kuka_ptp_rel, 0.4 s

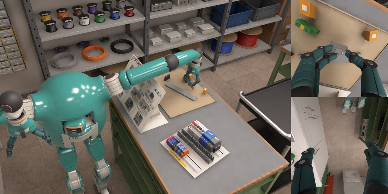R joints 140 78 -73 99 128 -116 -28, 376 -224 386, 0 0 -100, 0 100 0, 126, tips 0 -75 146, 12 74 147, -12 74 147. L joints 129 97 113 57 51 71 -99, 13 805 76, 0 0 -100, 95 31 0, 23, tips 0 21 145, 12 -24 147, -12 -14 145. Torso joints 439. Base. Camera 1123 -130 1215, -66 35 -67, 45 89 2

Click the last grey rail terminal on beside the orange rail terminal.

R: PTP_REL {A1 0.12, A2 -0.01, A3 0.04, A4 0.14, A5 0.11, A6 0.00, A7 0.20}
L: PTP_REL {A1 1.16, A2 -20.11, A3 -4.79, A4 20.96, A5 7.19, A6 0.09, A7 15.61}
L: GRIP(7.9)
